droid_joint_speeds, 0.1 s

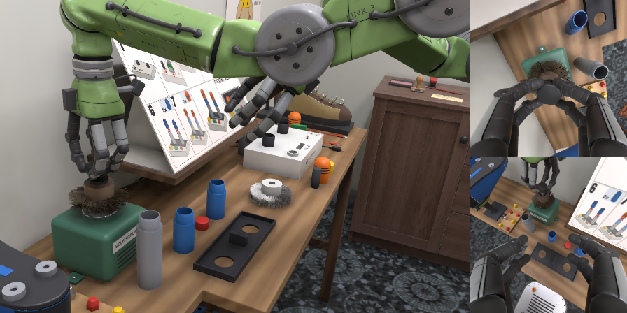R joints -44 -37 85 64 143 89 -100, 472 110 264, 56 28 -78, 45 -90 0, 64, tips 18 -40 147, 18 40 147, -18 40 147, -18 -40 147. L joints 3 52 0 49 136 125 110, 673 232 181, 0 0 -100, -92 40 0, 12, tips 20 14 144, 18 -15 145, -18 -16 145, -18 17 145. Torso joints 770. Base. Camera 239 798 492, 30 -88 -38, -93 -35 7

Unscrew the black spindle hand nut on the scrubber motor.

[0.00, -0.01, 0.00, 0.01, 0.00, 0.00, 0.00, 0.49, 0.000, 0.000, 0.000, 0.000, 0.000, 0.000, 0.000, 0.000, 0.000, 0.000, 0.000, 0.000, -0.01, 0.03, -0.09, 0.06, -0.01, -0.01, 2.26, 0.90, 0.000, 0.000, 0.000, 0.000, 0.000, 0.000, 0.000, 0.000, 0.000, 0.000, 0.015, -0.006, 0.000, 0.000, 0.000, 0.00]
